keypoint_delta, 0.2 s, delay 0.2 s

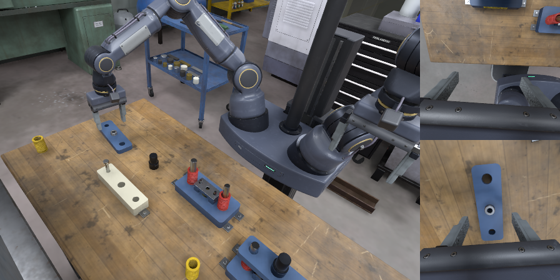R -290 565 729, 0 100 -1, -76 -1 -65, 76. L 345 345 381, 0 100 0, -70 0 71, 110. Base. Camera 636, 6 64 76, 100 -9 0

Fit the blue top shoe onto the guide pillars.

R501506500499501500498500500 L500500500500500499500500499
